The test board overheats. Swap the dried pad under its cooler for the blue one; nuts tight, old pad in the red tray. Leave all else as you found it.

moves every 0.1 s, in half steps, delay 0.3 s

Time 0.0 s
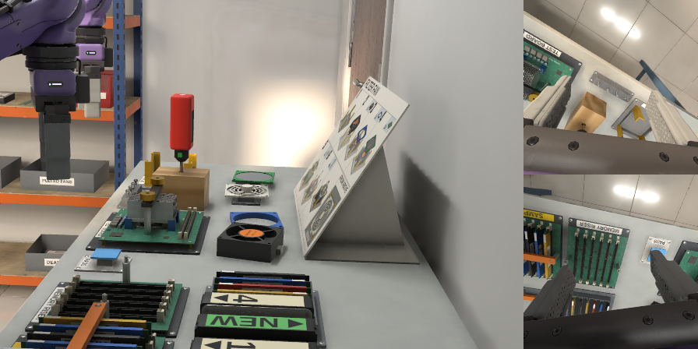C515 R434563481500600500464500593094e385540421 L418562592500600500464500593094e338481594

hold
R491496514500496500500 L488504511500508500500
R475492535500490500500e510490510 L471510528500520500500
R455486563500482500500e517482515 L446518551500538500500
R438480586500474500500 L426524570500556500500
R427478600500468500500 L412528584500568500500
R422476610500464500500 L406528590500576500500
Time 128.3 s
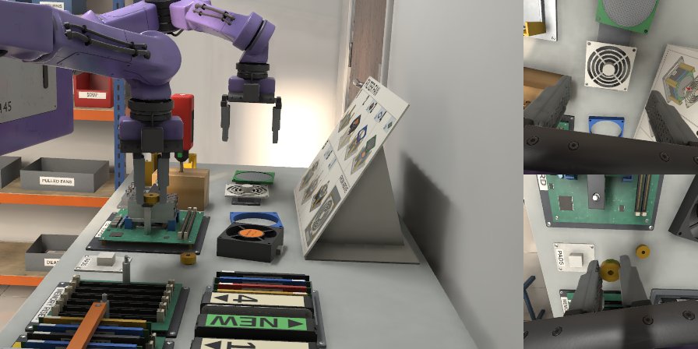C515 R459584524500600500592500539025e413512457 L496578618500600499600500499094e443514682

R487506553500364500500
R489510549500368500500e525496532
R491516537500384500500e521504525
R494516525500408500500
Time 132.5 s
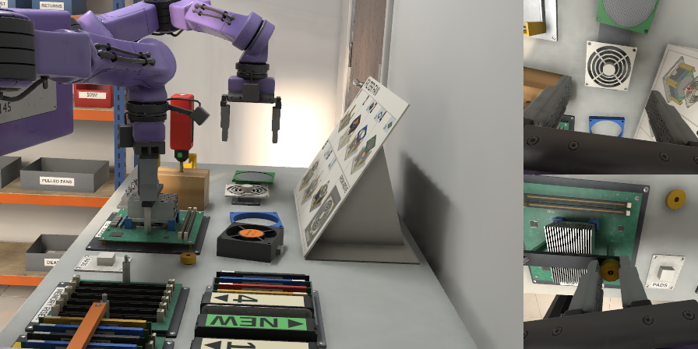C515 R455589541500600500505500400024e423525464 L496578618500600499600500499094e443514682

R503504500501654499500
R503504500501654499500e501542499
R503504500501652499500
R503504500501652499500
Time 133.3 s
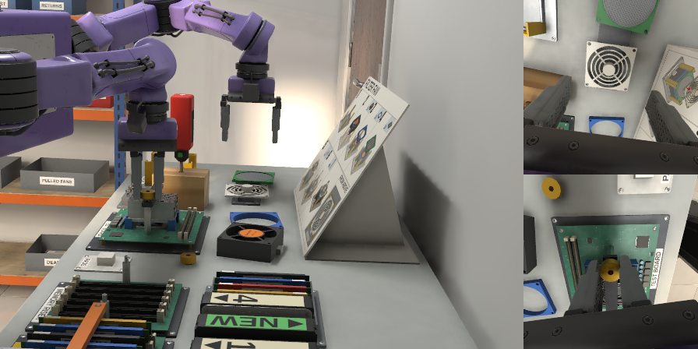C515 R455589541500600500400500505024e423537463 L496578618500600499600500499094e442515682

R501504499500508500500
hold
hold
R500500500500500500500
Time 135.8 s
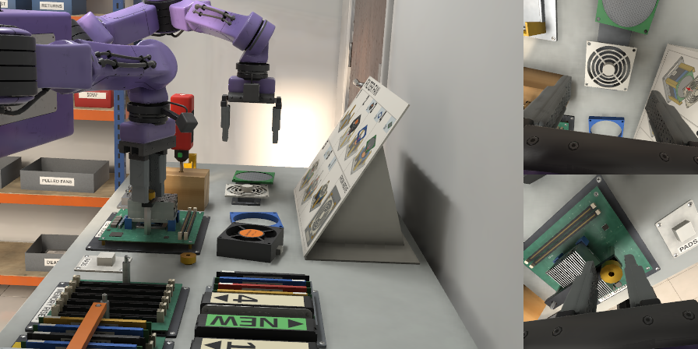C515 R455589541500600500475500403035e423525464 L496578618500600499600500499094e443515682

R499500499499348501500
R500500500499350501500
R500500500500350500500
R500498500500350500500
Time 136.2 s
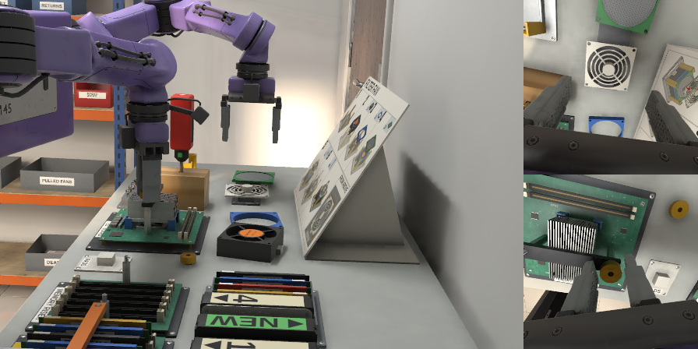C515 R455589541501600500555499417035e422521465 L496578618500600499600500499094e443515682

R499500499500348500500
R500498500500348500500
R500500500499348501500
R500498500499350501500
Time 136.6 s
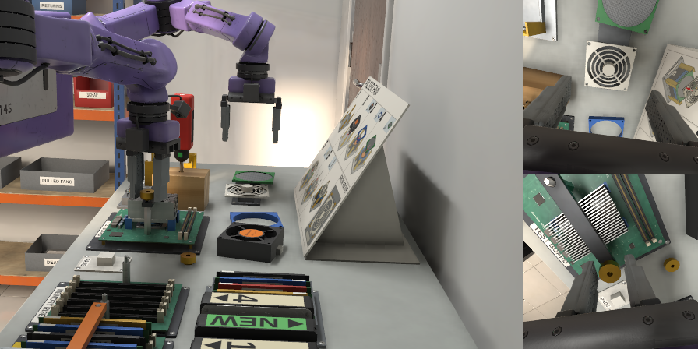C515 R455589541501600500599499485035e422517465 L496578618500600499600500499094e443515682

R500500500499350501500e498486504
R500500500499350501500
R500500500500348500500
R500500500500356500500
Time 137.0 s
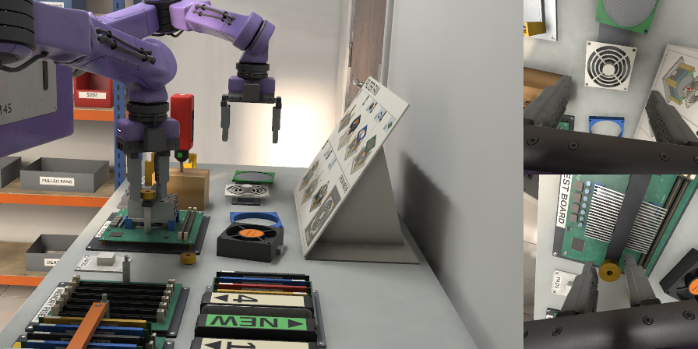C515 R455589541501600500577500563035e422513467 L496578618500600499600500499094e443515682

R500498500500394500500
R500498500500444500480
R500500500500500500500
R500500500500546500500
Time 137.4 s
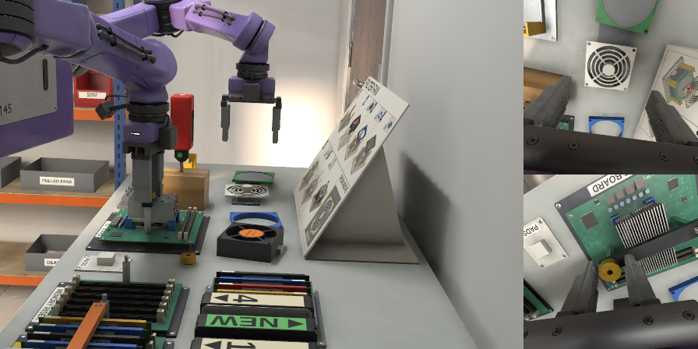C515 R456589541501600500507500600035e421511467 L496578618500600499600500499094e443515682

R500500500500588500500
R500500500500620500500
R500500500500640500500
R500500500500648500500e503522492
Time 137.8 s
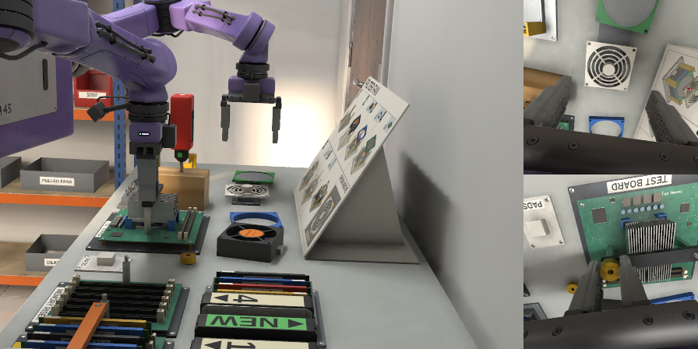C515 R455589541501600500505500600024e421511467 L496578618500600499600500499094e443515682

R499500501501650499500
R499500501501650499500
R500500503501652499500
R500500503501652499500
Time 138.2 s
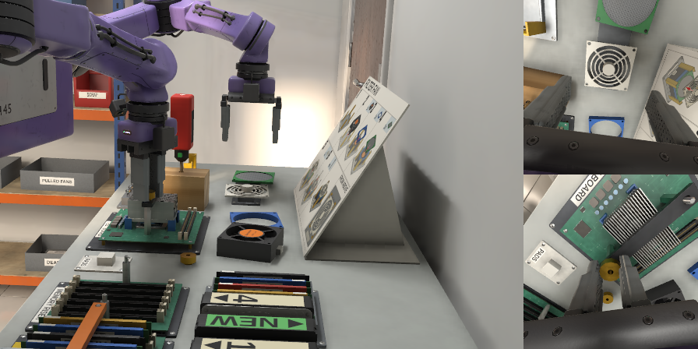C515 R455589540500600499572500569024e422514466 L496578618500600499600500499094e443515682

R501500501501652499500
R501500501501650499500
R501500501501650499500
R503500503500650497500e503530494
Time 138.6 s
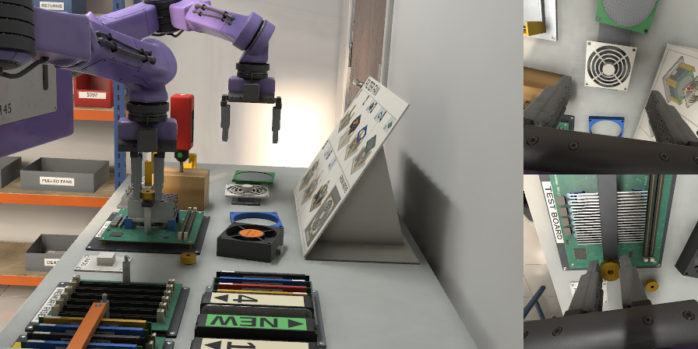C515 R455589540500600499600500493024e422517465 L496578618500600499600500499094e443515682

R503500503500652497500
R503500503500652497500
R504500502500652497500
R504500502500652497500
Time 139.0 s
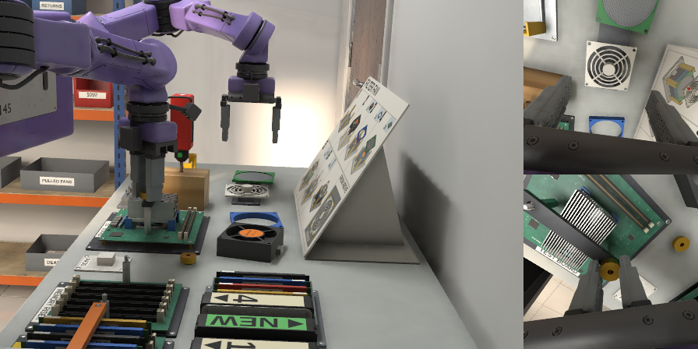C515 R455589540500600500562500422024e422522464 L496578618500600499600500499094e443515682

R503500500500652497500
R503500500500652497500
R503500500501652499500
R503500500501650499500
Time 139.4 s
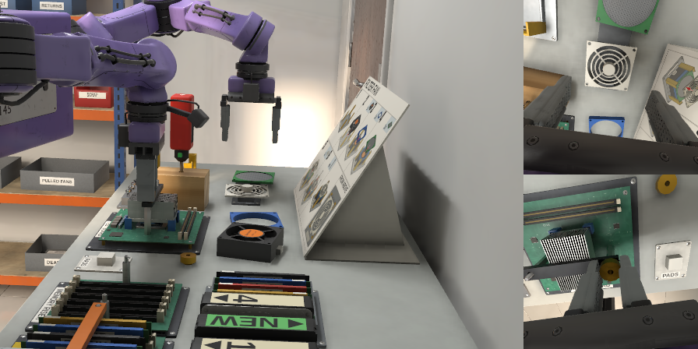C515 R455589541500600500483500401024e423526464 L496578618500600499600500499094e442515682

R503500500501650499500
R503500500501650499500e501540499
R501500499501652499500
R501500499501644499500
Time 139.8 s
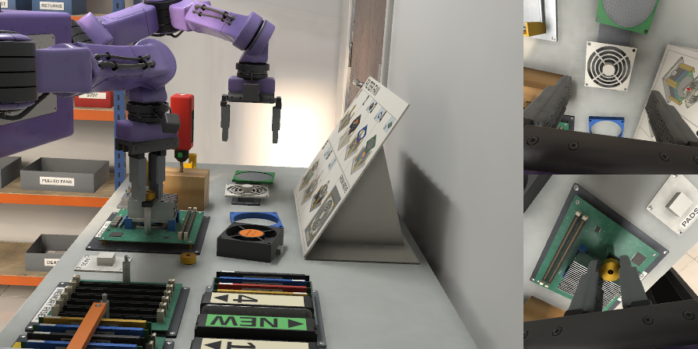C515 R455589541500600500416500446024e423531463 L496578618500600499600500499094e442515682

R501500499500606500500
R501500499500560500500
hold
hold
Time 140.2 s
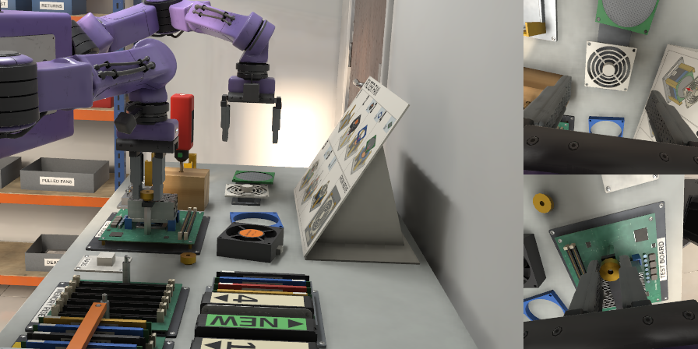C515 R455589541500600500403500524024e423537463 L496578618500600499600500499094e442515682

hold
hold
R501500499500476500511
R501500499500446500500
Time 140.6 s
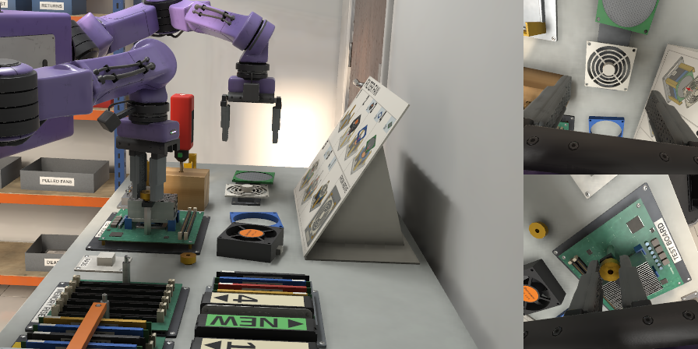C515 R455589541500600500409500541024e423538463 L496578618500600499600500499094e442515682

R499500499500408500500
R499500499500378500500
R499500501500360500500
R500500500500352500500
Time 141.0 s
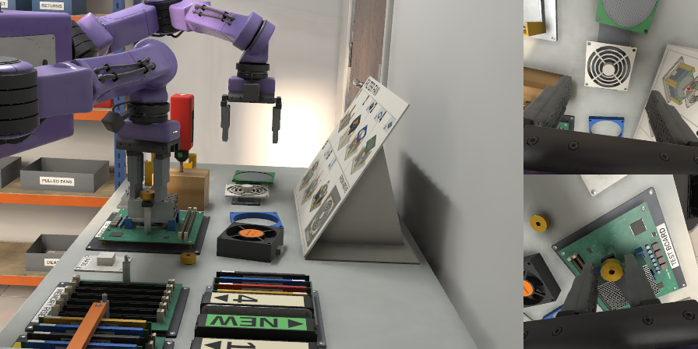C515 R456589541500600500402500520035e423536463 L496578618500600499600500499094e443515682

R500500500500350500500
R500500500500350500500
R500498500500350500500
R500498500500350500500
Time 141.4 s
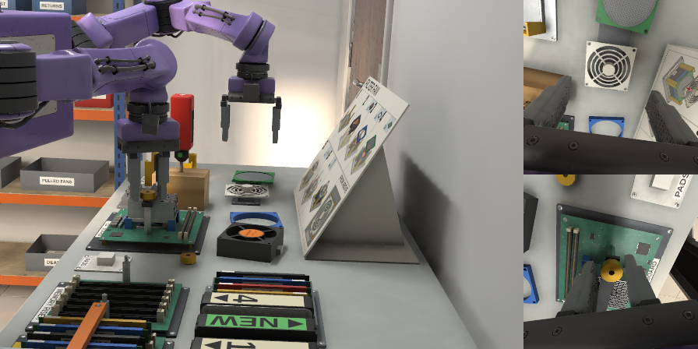C515 R455589541500600500417500444035e423530463 L496578618500600499600500499094e442515682

R500500500500348500500
R500500500500348500500e500474506
R499500499500348500500
R500498500500350500500
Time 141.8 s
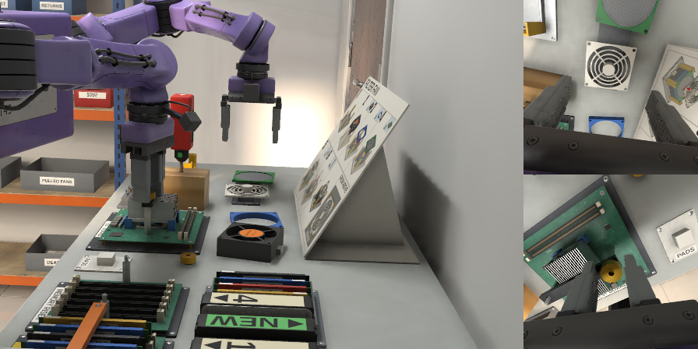C515 R456589541500600500485500401035e423525464 L496578618500600499600500499094e442515682

R499500499500350500500
R500500500500350500500
R500500500500348500500
R500500500500348500500
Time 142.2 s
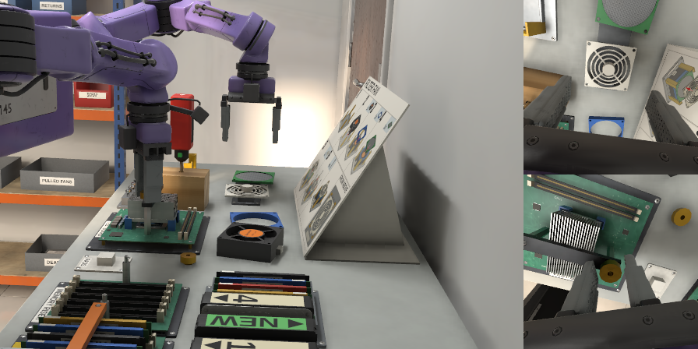C515 R455589541500600500564500423035e422521465 L496578618500600499600500499094e443515682

R500500500500348500500e497482503
R500500500500350500500
R500500500500350500500
R500498500500350500500
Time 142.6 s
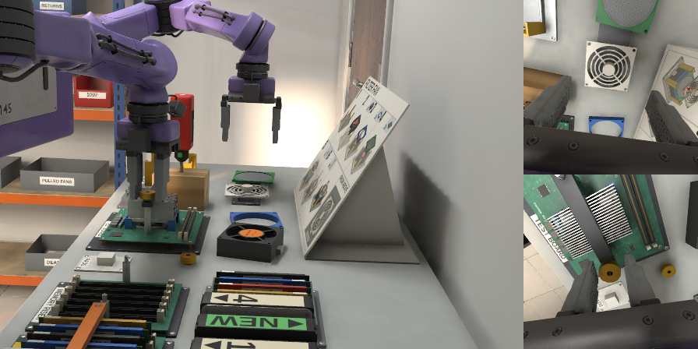C515 R455589541500600500600500496035e422517466 L496578618500600499600500499094e443515682

R499498501499348501500
R499500499497348500500
R500500500500348500500
R500500500500356500500
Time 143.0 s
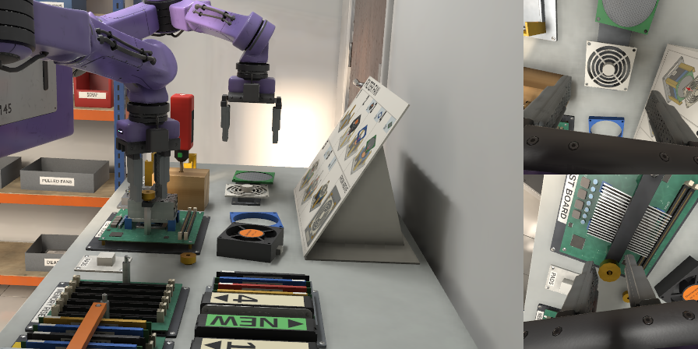C515 R455589541500600500570500571035e422514466 L496578618500600499600500499094e443515682

R500500500500396500500
R500500500500444500480
R499500499500502500500
R500500500500546500500
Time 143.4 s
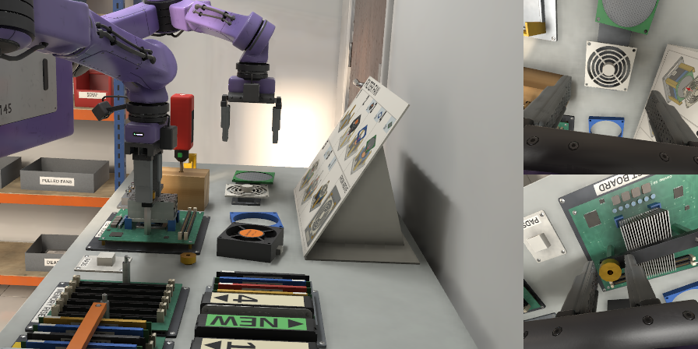C515 R455589541501600500500500600035e421511467 L496578618500600499600500499094e443515682

R500500500500588500500e502514493
R500500500500620500500
R500500500500638500500
R500500500500648500500
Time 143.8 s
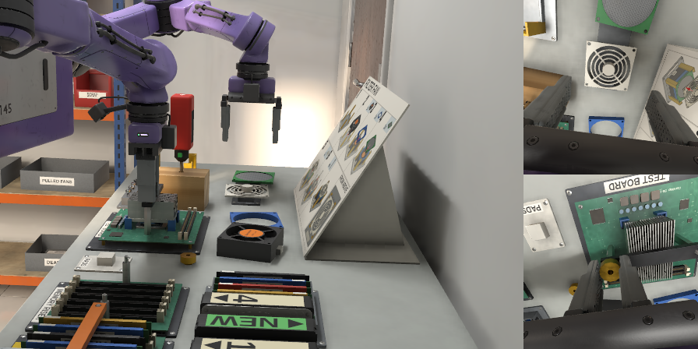C515 R455589541501600500512500599024e421511467 L496578618500600499600500499094e443515682

R499500501500650500500
R499500501501652499500
R500500503501652499500
R500500503501650499500
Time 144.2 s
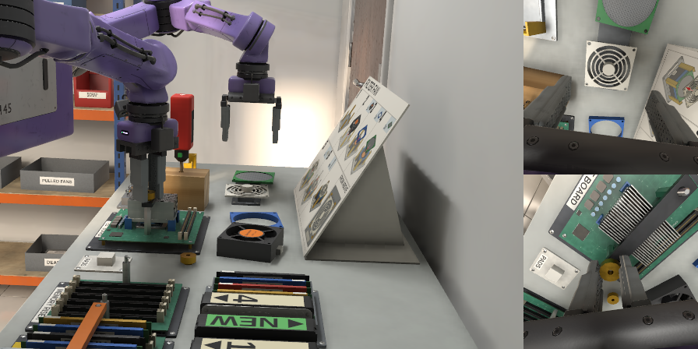C515 R455589540500600499579500562024e422514466 L496578618500600499600500499094e443515682

R500500503501650499500e503526494
R501500501501650499500
R501500501501652499500
R501500501500652497500
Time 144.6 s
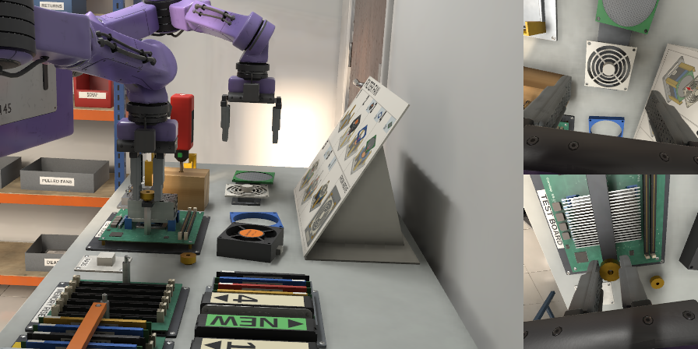C515 R455589540500600499599500483024e422517466 L496578618500600499600500499094e443515682

R503500503500652497500
R503500503500652497500e503532494
R501500501500652497500
R503500500501652499500
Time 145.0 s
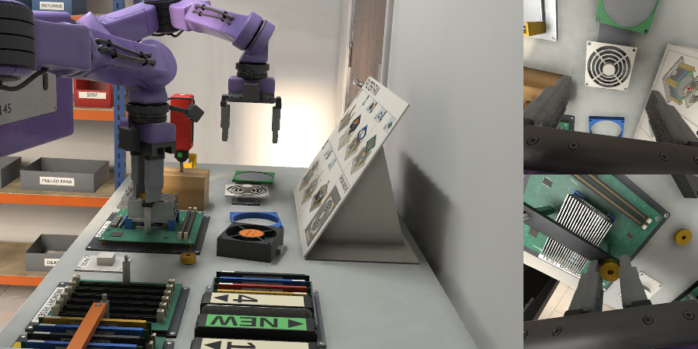C515 R455589540500600500553500415024e422521465 L496578618500600499600500499094e443515682

R503500500501650499500
R503500500501650499500
R503500500501652499500
R503500500501652499500
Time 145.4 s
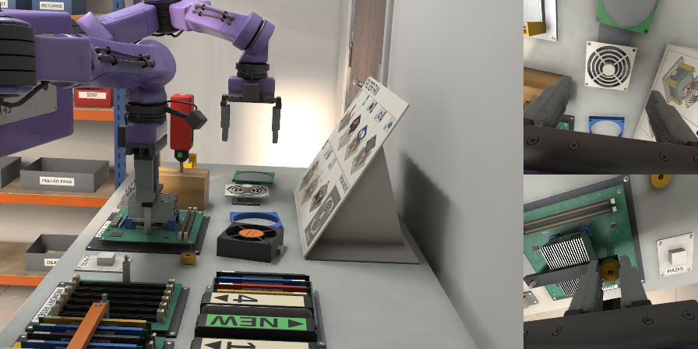C515 R455589541500600500473500404024e423526464 L496578618500600499600500499094e442515682

R503500500501652499500
R501500499501652499500
R501500499501652499500
R501500499501644499500
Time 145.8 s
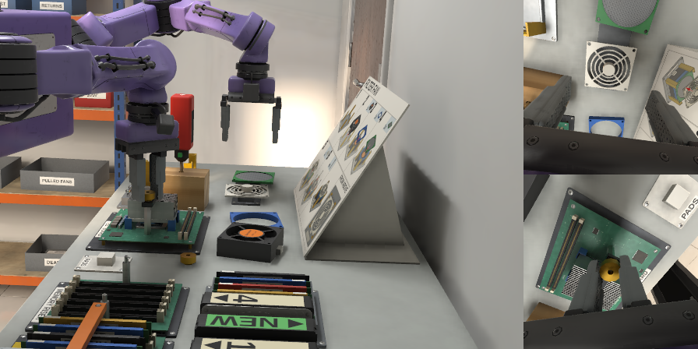C515 R455589541500600500411500455024e423531463 L496578618500600499600500499094e442515682

R501500499500604500500
R501500499500560500500
hold
hold
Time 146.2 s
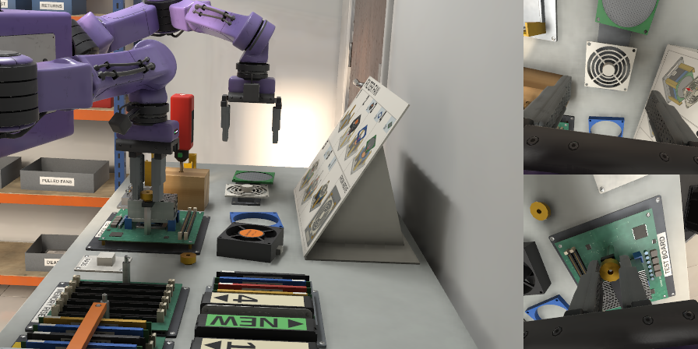C515 R455589541500600500405500531024e423536463 L496578618500600499600500499094e443515682

hold
hold
R499500499500474500511
R499500499500446500500
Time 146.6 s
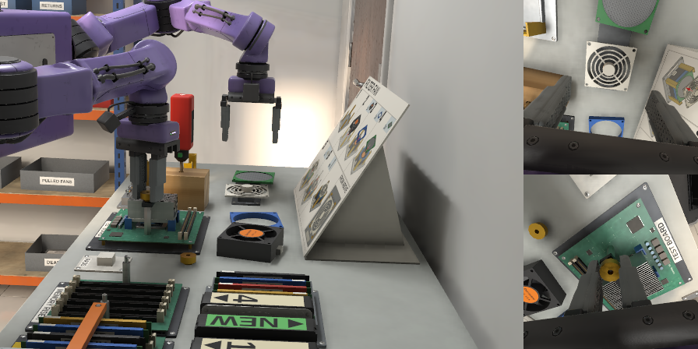C515 R455589541500600500409500542024e423537463 L496578618500600499600500499094e443515682

R499500499500406500500
R500500500500378500500e500476500
R500498500500360500500
R500498500500352500500
R500500500500350500500
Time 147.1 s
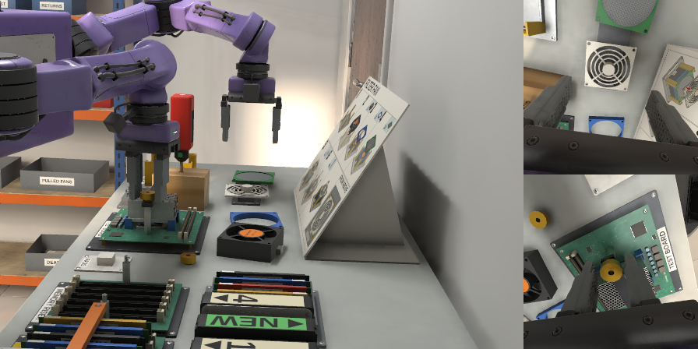C515 R455589540500600500401500511035e423534463 L496578618500600499600500499094e443515682

R500500500499350499500
R500500500499350499500
R500498500500350500500
R500500500499348501500
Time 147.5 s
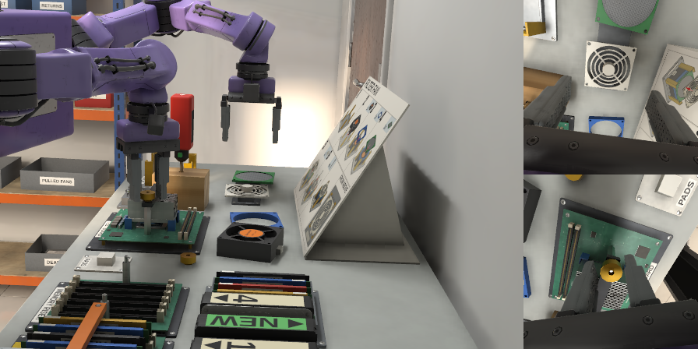C515 R455589541500600500423500436035e423529463 L496578618500600499600500499094e443515682

R500500500499348501500
R500500500500348500500
R500500500500350500500e497478503
R500498500500350500500
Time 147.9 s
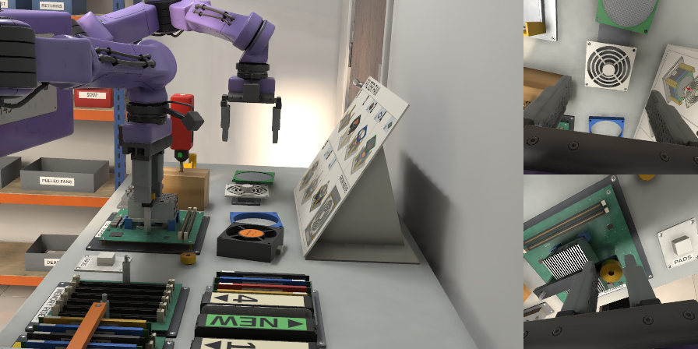C515 R455589541500600500496500400035e423523464 L496578618500600499600500499094e443515682

R499500499500350500500
R500498500500348500500
R500500500499348501500
R500500500499348501500
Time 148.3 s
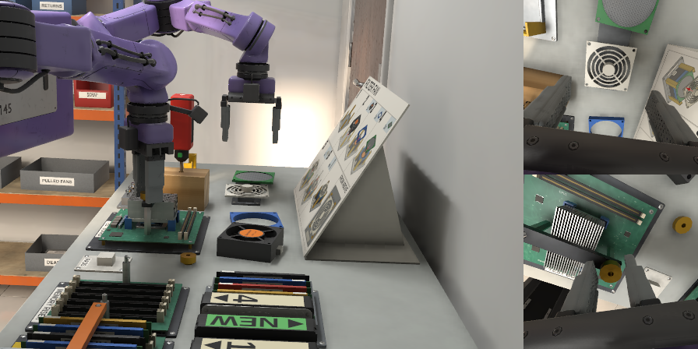C515 R455589541500600500571499430035e422519465 L496578618500600499600500499094e443515682

R500500500499350501500
R500500500500350500500
R500500500500350500500
R499500499500348500500
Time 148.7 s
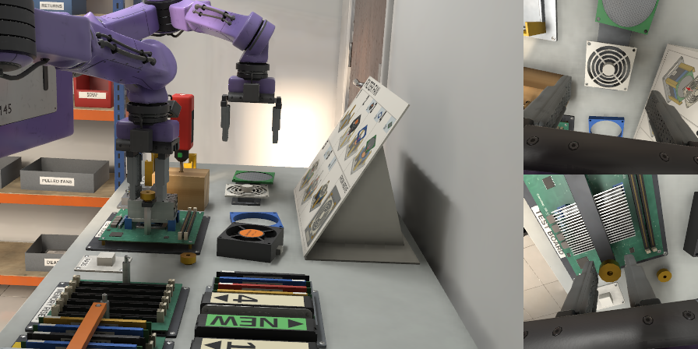C515 R455589541500600499600500506035e422515466 L496578618500600499600500499094e443515682

R500498500499348501500e500488506
R500500500499348501500
R500500500499356501500
R500500500500396500500
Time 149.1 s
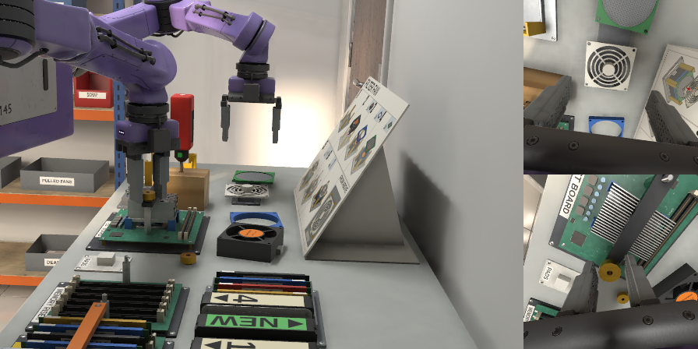C515 R455589541501600500562500578035e421512467 L496578618500600499600500499094e443515682

R500498500500444500480
R500500500500502500500
R500500500500544500500
R500500500500588500500
